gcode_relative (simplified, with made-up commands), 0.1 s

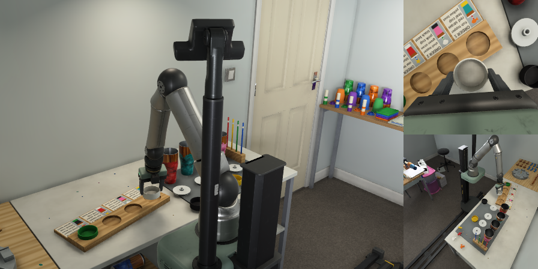R 493 -28 118, 27 -8 -96, -30 -95 0, 75. Base. Camera -763 798 986, 70 -61 -38, -65 -76 2

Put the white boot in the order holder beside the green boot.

G91 G1 X3.3 Y24.0 Z0.4 A-0.1 B0.1 C1.3 S68.5
